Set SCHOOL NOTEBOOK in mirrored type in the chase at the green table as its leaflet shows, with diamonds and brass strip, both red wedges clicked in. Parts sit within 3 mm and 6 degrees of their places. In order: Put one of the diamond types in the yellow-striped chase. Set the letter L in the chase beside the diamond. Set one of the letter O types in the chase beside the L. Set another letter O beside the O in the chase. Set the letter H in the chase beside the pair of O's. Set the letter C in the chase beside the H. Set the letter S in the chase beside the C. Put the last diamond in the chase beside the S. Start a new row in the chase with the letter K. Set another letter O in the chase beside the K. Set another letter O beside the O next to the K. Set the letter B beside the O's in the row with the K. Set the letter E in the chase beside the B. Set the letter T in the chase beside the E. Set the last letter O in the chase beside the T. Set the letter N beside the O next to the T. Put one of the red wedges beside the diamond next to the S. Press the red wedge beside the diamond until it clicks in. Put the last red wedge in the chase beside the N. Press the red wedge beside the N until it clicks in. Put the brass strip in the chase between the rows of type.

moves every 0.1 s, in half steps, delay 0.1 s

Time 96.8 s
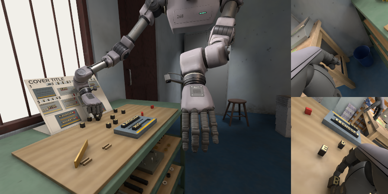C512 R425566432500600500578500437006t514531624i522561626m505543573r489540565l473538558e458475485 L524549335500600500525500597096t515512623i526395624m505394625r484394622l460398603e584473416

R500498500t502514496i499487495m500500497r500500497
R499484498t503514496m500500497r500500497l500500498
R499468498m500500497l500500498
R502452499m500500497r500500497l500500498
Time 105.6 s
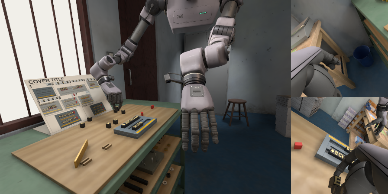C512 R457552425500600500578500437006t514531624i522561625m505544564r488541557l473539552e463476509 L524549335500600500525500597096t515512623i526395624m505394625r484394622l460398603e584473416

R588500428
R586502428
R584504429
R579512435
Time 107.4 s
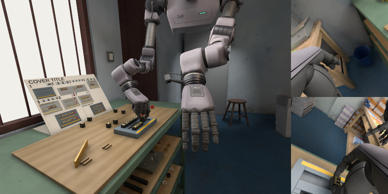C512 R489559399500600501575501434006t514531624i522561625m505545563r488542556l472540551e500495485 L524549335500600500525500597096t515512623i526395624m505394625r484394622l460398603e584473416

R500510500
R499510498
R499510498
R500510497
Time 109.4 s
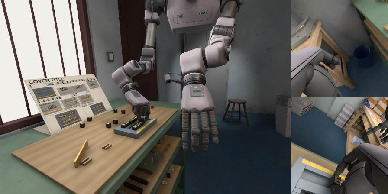C512 R489561399500600501575500434006t516531624i522561625m505545563r488543556l472541551e500495485 L524549335500600500525500597096t515512623i526395624m505394625r484394622l460398603e584473416

R497502500492490486500
R496502501494494489500
R498506501
R500510497
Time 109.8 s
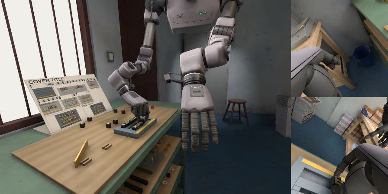C512 R489561399508600497578492438006t515531624i522561625m505545563r488543556l472541551e496494484 L524549335500600500525500597096t515512623i526395624m505394625r484394622l460398603e584473416

R499510496
R498506497
R499502498
hold
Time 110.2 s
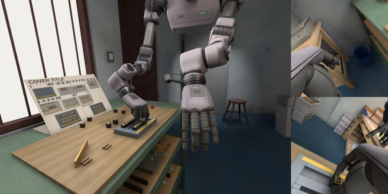C512 R489563399508600497578491438006t515531624i522561625m505545563r488543556l472541551e495494483 L524549335500600500525500597096t515512623i526395624m505394625r484394622l460398603e584473416

hold
R500502500t501506499i500495499
Rt499500500i500499500
Rt500499500i500501500
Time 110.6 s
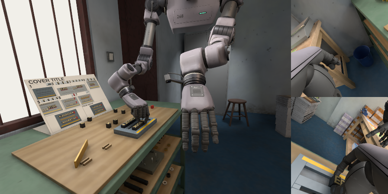C512 R489563398508600497578492438007t515531624i522562625m505545563r488543556l472541551e495494483 L524549335500600500525500597096t515512623i526395624m505394625r484394622l460398603e584473416

hold
Rt500499500
R500498500t500498500i500501500
R500488500t500495500i501503500
R498476501t500495500
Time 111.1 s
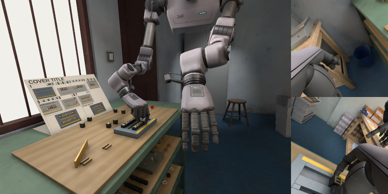C512 R489563398508600497578492438009t515530624i522563625m505545563r488543556l472541551e496494483 L524549335500600500525500597096t515512623i526395624m505394625r484394622l460398603e584473416

R497464502500502500500t500497500m500500502r500499501l500499501
R492458503500510500500i500502500m500499506r500499505l501498505
R474464512501530502500t500499500i500502500r500499505l501497505
R453474523501552502500m500500506r500499505l501498506
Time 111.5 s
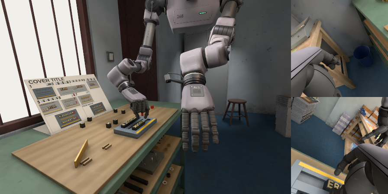C512 R488556399508600496576492435015t515525624i522566625m505544565r488542558l472539552e494494487 L524549335500600500525500597096t515512623i526395624m505394625r484394622l460398603e584473416

R432488536501576502500i500501500m500500506r500499505l500499504
R419496542501592502500r500499504l500500503
R414500542501596502500m500500503r500499503
R414500542501598502500l500500501
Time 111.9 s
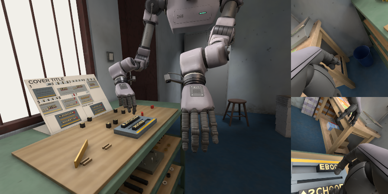C512 R474552406504600495532494405016t515525624i522568625m505544573r489541564l473537558e490491504 L524549335500600500525500597096t515512623i526395624m505394625r484394622l460398603e584473416

R414502542502600503500
R413502541502600503500
R413502541502598503500
R410502543502602503500
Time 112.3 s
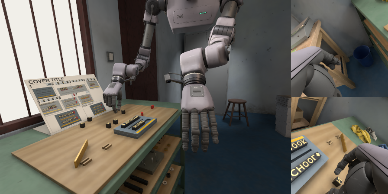C512 R455552415501600496459496409016t515525624i522568625m505544574r489540566l473537559e493490513 L524549335500600500525500597096t515512623i526395624m505394625r484394622l460398603e584473416

R411502542504600502500
R410502540503602500500
R407502540503602500500
R409508542503600500500
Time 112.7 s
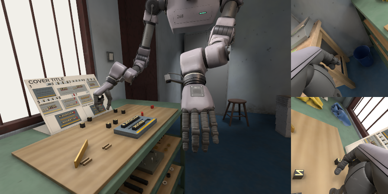C512 R436552424499600498408498462016t515525624i522568625m505544574r489540566l473537559e490490509 L524549335500600500525500597096t515512623i526395624m505394625r484394622l460398603e584473416

R416520538504592499500
R431532535504578499500
R453534523503554500500
R477526513503528500500
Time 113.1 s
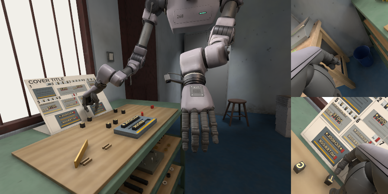C512 R417556432500600499404500529016t515525624i522568625m505544574r489540566l473537559e483490495 L524549335500600500525500597096t515512623i526395624m505394625r484394622l460398603e584473416

R492516506
R498506501
R501502502500500500500
hold
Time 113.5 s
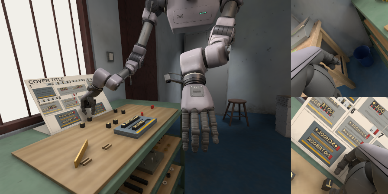C512 R414560434500600500408500540016t515525624i522568625m505544574r489540566l473537559e482490490 L524549335500600500525500597096t515512623i526395624m505394625r484394622l460398603e584473416

hold
hold
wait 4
R498512497
R496524495
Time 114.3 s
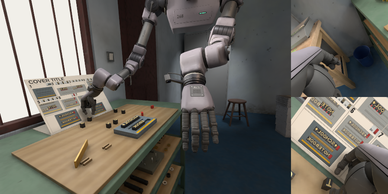C512 R414560434500600500408500540016t515525624i522568625m505544574r489540566l473537559e482490490 L524549335500600500525500597096t515512623i526395624m505394625r484394622l460398603e584473416

R498524494
R499522498
R500516500t500504500i500496500
R500510500
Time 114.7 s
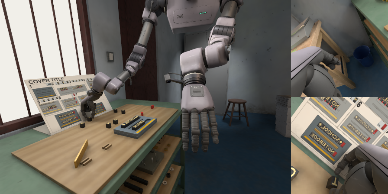C512 R414566433500600500408500540016t515525624i522568625m505544574r489540566l473537559e482490486 L524549335500600500525500597096t515512623i526395624m505394625r484394622l460398603e584473416

R500504500
Rt500503500i500496500
Ri500496500
Rt500502500i500496500
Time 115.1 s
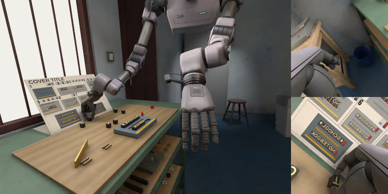C512 R414566433500600500408500540009t515529624i522563625m505544574r489540566l473537559e483490486 L524549335500600500525500597096t515512623i526395624m505394625r484394622l460398603e584473416

Rt500503500i500501500
Rt500501500i500498499
Rt500506499i499493498m500500498r500500499l500500499
Rt501510497i499487496m500500497r500500497l500500497
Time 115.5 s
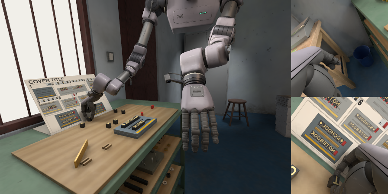C512 R414566433500600500408500540008t515530624i522562625m505544574r489540566l473537559e483490486 L524549335500600500525500597096t515512623i526395624m505394625r484394622l460398603e584473416

Rt501511497m500500497
R500498500t502512497i499488496m500500497r500500497l500500497
R500484500m500500497r500500497l500500498
R500468500m500500497l500500498
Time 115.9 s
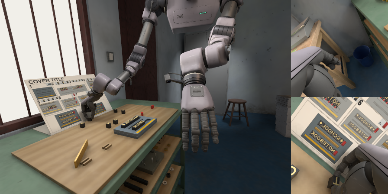C512 R414566433500600500408500540006t514531624i522560625m505544570r489540562l473537556e483490486 L524549335500600500525500597096t515512623i526395624m505394625r484394622l460398603e584473416

R502454499500496500500m500500497r500500497l500500498
R508446497500490500500
R524452489500474500500m500500497r500501497l500501498
R544466482500454500500
